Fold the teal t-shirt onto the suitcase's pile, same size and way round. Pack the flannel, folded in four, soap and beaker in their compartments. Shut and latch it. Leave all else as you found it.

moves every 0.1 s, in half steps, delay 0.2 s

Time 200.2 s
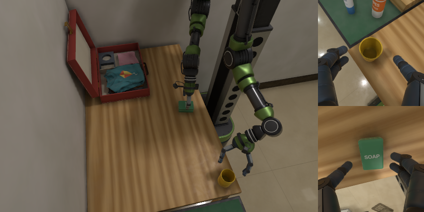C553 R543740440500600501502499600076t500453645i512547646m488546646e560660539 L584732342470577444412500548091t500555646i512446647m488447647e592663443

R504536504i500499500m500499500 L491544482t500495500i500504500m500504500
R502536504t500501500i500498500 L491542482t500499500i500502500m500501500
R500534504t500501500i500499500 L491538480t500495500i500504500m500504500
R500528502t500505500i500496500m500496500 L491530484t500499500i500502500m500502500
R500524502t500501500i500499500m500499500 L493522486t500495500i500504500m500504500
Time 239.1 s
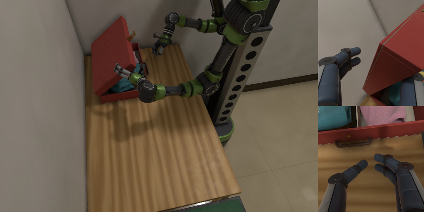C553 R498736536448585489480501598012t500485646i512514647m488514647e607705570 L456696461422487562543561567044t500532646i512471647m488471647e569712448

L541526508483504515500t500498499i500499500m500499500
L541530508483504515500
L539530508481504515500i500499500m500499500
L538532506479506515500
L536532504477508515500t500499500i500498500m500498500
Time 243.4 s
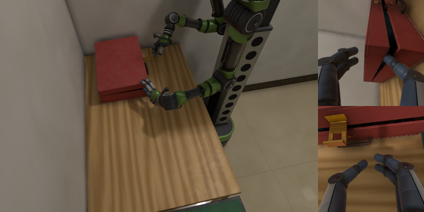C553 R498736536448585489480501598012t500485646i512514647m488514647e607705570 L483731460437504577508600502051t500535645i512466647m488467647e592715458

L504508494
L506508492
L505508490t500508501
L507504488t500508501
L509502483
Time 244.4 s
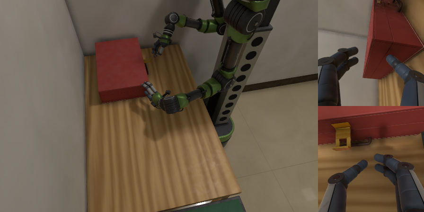C553 R498736536448585489480501598012t500485646i512514647m488514647e607705570 L485731454437504577509600502055t500539646i512466647m488467647e591715458

hold
hold
hold
R498498502500500502500t500499500i500501500m500501500
R494496502t500496500i500503500m500504500
R488492505500500504500
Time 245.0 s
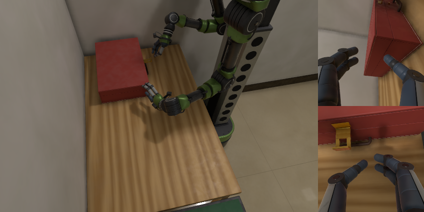C553 R498736536448585489480501598012t500485646i512514647m488514647e607705570 L486731452437504577509600502051t500535646i512466647m488467647e591715458

R484490505498500506500i500503500
R480488503498500508500t500496500i500505500m500504500
R478488503499500510500i500504500
R478488501499500510500t500494500i500506500m500506500
R478490501499500510500t500497500i500503500m500503500
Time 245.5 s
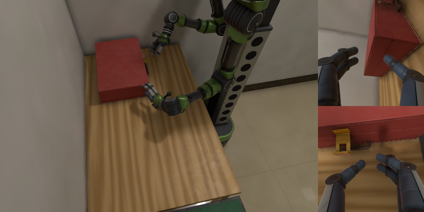C553 R495735536446583488480500598022t500480646i512519647m488519647e606705569 L486731452437504577509600502051t500535646i512466647m488467647e591715458

R480490499499500510500t500494500i500506500m500506500
R480492499499500510500t500497500i500503500m500503500
R480492497499500510500t500493500i500507500m500507500
R480494497497500510500t500497500i500503500m500503500
R480496493499500510500t500493500i500507500m500508500
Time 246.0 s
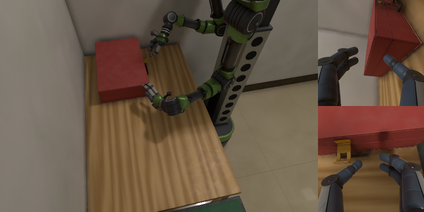C553 R490733536440579488480500598036t500472646i512526647m488526647e604706568 L486731452437504577509600502051t500535646i512466647m488467647e591715458

R481498491499502510500t500498500i500503500m500503500
R483498485501502512500t500492500i500508500m500508500
R485498481501502512500t500497500i500503500m500503500
R489498479501502514500t500492500i500508500m500508500
R491500478501504512500t500497500i500503500m500503500
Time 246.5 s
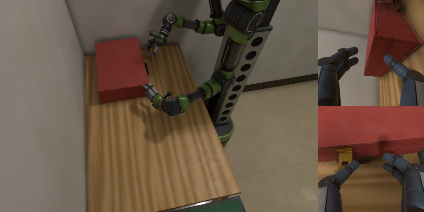C553 R487732534435575488481499598051t500465646i512533647m488533647e603707569 L486731452437504577509600502051t500535646i512466647m488467647e591715458

R493502478501504510500t500493500i500507500m500507500
R495506480500504508500t500497500i500504500m500504500
R497508484500502506500t500495500i500505500m500505500
R499508490
R502506494
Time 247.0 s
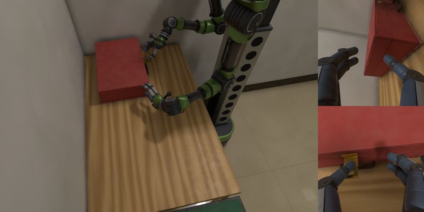C553 R484733530430570490483497599065t500458646i512540647m488540647e603706573 L486731452437504577509600502051t500535646i512466647m488467647e591715458

R502504498t500498499
Rt500499499
hold
hold
hold
R502504502500500504500
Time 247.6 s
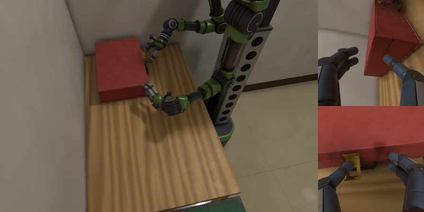C553 R484734529429570490483497599070t500455645i512542647m488542647e603706575 L486731452437504577509600502051t500535646i512466647m488467647e591715458

R502508504500502506500
R502514504499502510500
R504514504499502514500t500501501
R506516502497500518500
R506516502497500522500
R506518500497500522500
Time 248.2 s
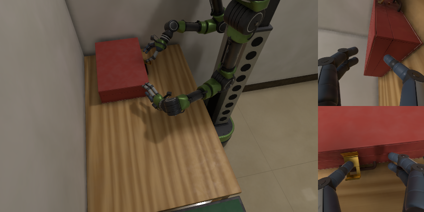C553 R484736530425566490484497599070t500455645i512542647m488542647e606705576 L486731452437504577509600502051t500535646i512466647m488467647e591715458

R504516502497502524500
R502516500495502524500
R500516502495502524500
R498516500495502524500
R498516500497502522500
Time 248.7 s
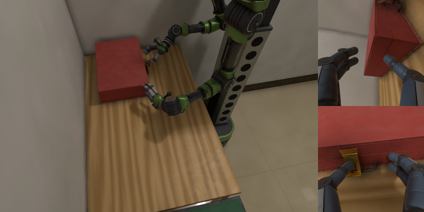C553 R485738530416553489485497599069t500456646i512542647m488542647e611702578 L486731452437504577509600502051t500535646i512466647m488467647e591715458

R496514500497502520500t500500499
R496514500497502518500
R496512500497502518500
R496510500497502516500
R496508500499502514500
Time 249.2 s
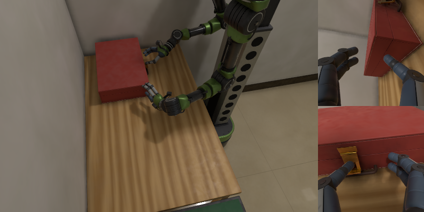C553 R484741529410541489486497599069t500456645i512542647m488542647e612701580 L486731452437504577509600502051t500535646i512466647m488467647e591715458

R496506500499502512500
R496506500499500510500
R496504500499500510500
hold
hold
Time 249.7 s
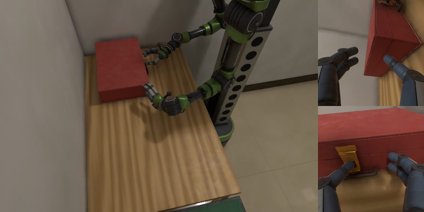C553 R483742529406532489487497599069t500456645i512542647m488542647e612701581 L486731453437504577509600502051t500535646i512466647m488467647e591715458

R498500500t500500501
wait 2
Rt500499501
hold
R496500500t500499500
hold
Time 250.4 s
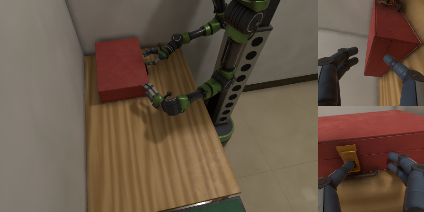C553 R483743529406531488487497599069t500456646i512542647m488542647e612701581 L486731453437504577509600502051t500535646i512466647m488467647e591715458

R494500498
hold
R494500498t500498500
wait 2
R498500500t500497500i500501500m500501500
R502498502t500495500i500503500m500503500
R510498503
R518496505t500493500i500504500m500504500
R526492507500502496500t500496500
R531488508502500492500t500497500i500505500m500505500
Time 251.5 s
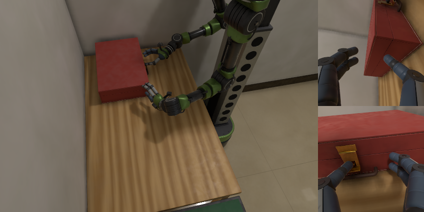C553 R483743529405531489487497599074t500453645i512545647m488545647e612701581 L486731452437504577509600502051t500535646i512466647m488467647e591715458

R533484510501500486500
R531480510503500486500t500497500i500505500m500505500
R527480511503500484500
R523478511503500486500t500497500i500503500m500503500
R519480511503500488500
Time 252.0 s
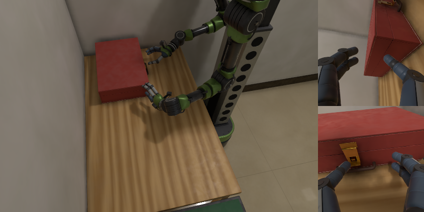C553 R489740531408537489487497599085t500448645i512550647m488550647e616698583 L486731452437504577509600502051t500535646i512466647m488467647e590715458

R515484511501500490500
hold
R504494504
hold
hold
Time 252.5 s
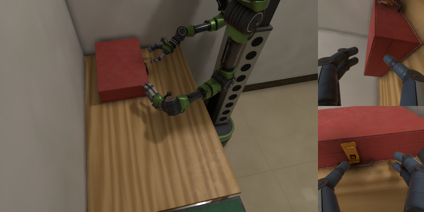C553 R492737533411544490487497599089t500446645i512552647m488552647e620696582 L486731452437504577509600502051t500535646i512466647m488467647e591715458

hold
R502498502t500499500i500502500m500502500 L502498498t500501500i500498500m500498500
R504498502502500498500t500497500i500503500m500503500 L504496494t500504500i500496500m500496500
R506496502 L507494488i500495500m500495500
R508494502502500496500t500496500i500504500m500504500 L511492483i500497500
R508492504502500494500 L515490479t500506500i500494500m500494500
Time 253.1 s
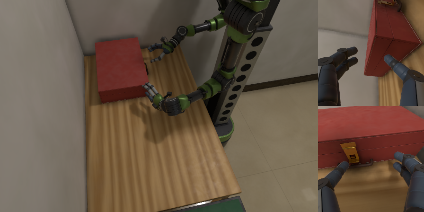C553 R492737533411544490487496599093t500444645i512554647m488554647e620695582 L486730452437504577509600502057t500538646i512463647m488464647e590715458

R510492503502500494500t500496500i500504500m500504500 L517488477t500504500i500496500m500496500
R510492505502500492500 L517486477t500508500i500492500m500492500
R510492503502502492500t500496500i500504500m500504500 L517486477t500504500i500496500m500496500
R508492504502500492500 L519484477500498500500t500508500i500492500m500492500
R508490504502500492500t500496500i500504500m500504500 L519484477500496500500t500504500i500496500m500496500
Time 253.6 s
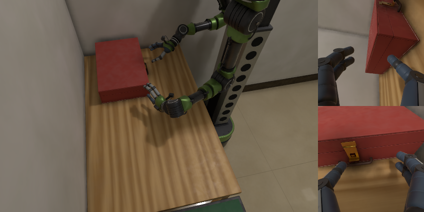C553 R494736534413548491487496599102t500440646i512559647m488559647e621694582 L489728448437504577509600502072t500545646i512456647m488456647e590715458

R508490506502500492500i500503499 L521484479500492500500t500508500i500491500m500491500
R510490505502500492500t500496500i500504499m500504499 L519484479500490500500t500504500i500495500m500495500
R510490505502500492500 L521484479500490500500t500509500i500491500m500491500
R508490504501500490500t500496500i500504500m500505500 L521482479500488500500t500505500i500495500m500495500
R508492504501500490500 L521482481500488500500t500509500i500492500m500491500
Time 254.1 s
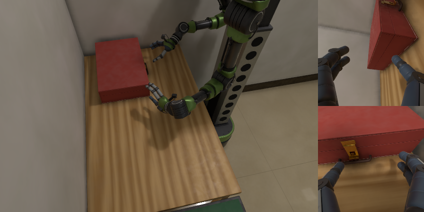C553 R496734534416553491487496599113t500434646i512564646m488564647e622694582 L493726443433504574509600502090t500554646i512447647m488447647e591715459

R508492504501500490500t500497500i500504500m500504500 L521482481500488500500t500505500m500495500
R508492506502500492500t500498500i500503500 L521482483500490500500t500508499i500492499m500492499
R508492506502500492500t500496500i500504500m500503500 L521482483500490500500
R508490506501500490500m500503500 L521482483500488500500t500508500i500492500m500491500
R506490504501500490500t500496500i500503500m500504500 L521482483500488500500t500504500i500496500m500496500
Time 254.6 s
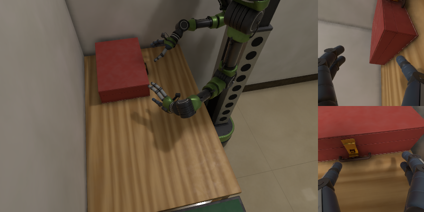C553 R497733535419558492486495599123t500429645i512570646m488570647e623694581 L496722439428504569509600503111t500564646i512437647m488437646e594714462

R506492504503500490500t500498500m500502500 L521482483500490500500t500507500i500493500m500493500
R506492504t500498500i500502500m500502500 L519482485500490500500t500504500i500496500m500497500
R504492504502500494500 L517484489t500505500i500495500m500495500
R504494502 L514488491500494500500t500503500
R502496502500500496500
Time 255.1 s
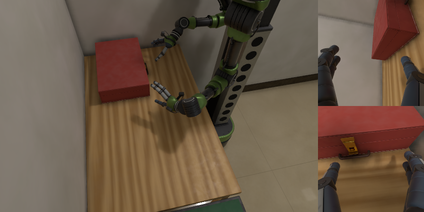C553 R498731536422563493486495599126t500425645i512574646m488574646e622694580 L500719436423505564509600504126t500573646i512428646m488428646e595714465

hold
hold
hold
hold
hold
hold
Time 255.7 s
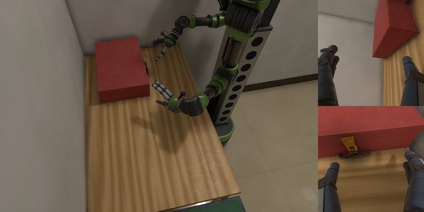C553 R499731536424564492486495599126t500425645i512574646m488574646e622694579 L501718435422504563509600504126t500575646i512426647m488426646e596714466

R500500500 L500500500
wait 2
R500498500 L500496500
R500488500e498488502 L500488500e500488500
R500474500e500474502 L500474500e500474500
R500456500e500456502 L500456500e500456502
R500442500e500446502 L500442500e500446500
R500430502e500440502 L500430500e500440500
R500428502e500438502 L500428500e500438500
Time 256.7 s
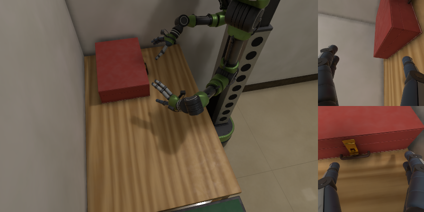C553 R498728536424564493486495599126t500425645i512574646m488574646e622692579 L501715435422504563509600504126t500575646i512426647m488426646e596711465

R500432502e500438502 L500432502e500438500
R502438500e500438502 L502436502e500438502
R502436500e500440502 L502436502e500440502
R502440500e500440502 L502440500e500440502
R500438500e500440500 L500438500e500440500
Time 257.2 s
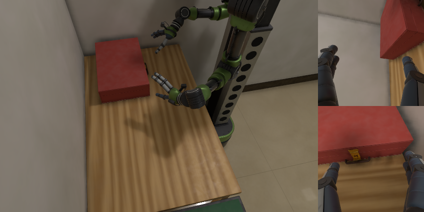C553 R498714536424564493486495599126t500425645i512574646m488574646e622678579 L501701435422504563509600504126t500575646i512426647m488426646e595697465

R500440500e500440500 L500438500e500440500
R500440500e500440500 L500440500e500440500
R500442502e500440500 L500440500e500440502
R500442502e500440500 L500442500e502440502
R500446502e500440502 L500446500e502440502
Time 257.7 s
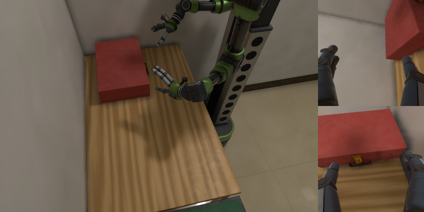C553 R499702536424564493486495599126t500425645i512574646m488574646e622666579 L501689435422504563509600504126t500575646i512426647m488426646e595686465

R500458500e500444502 L502458500e502444504
R500474500 L502474502
hold
hold
hold
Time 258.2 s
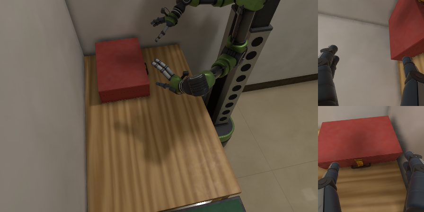C553 R498694536424564493486495599126t500425645i512574646m488574646e622658579 L501681435422504563509600504126t500575646i512426647m488426646e596677465

hold
L500498500
hold
hold
hold
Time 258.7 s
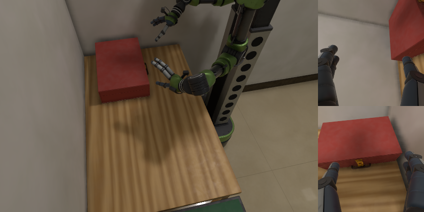C553 R498694536424564493486495599126t500425645i512574646m488574646e622657579 L501681435422504563509600504126t500575646i512426647m488426646e596676466

hold
hold
hold
hold
hold
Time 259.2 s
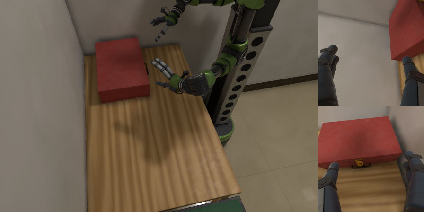C553 R498694536424564493486495599126t500425645i512574646m488574646e622657579 L501681435422504563509600504126t500575646i512426647m488426646e596676466

done
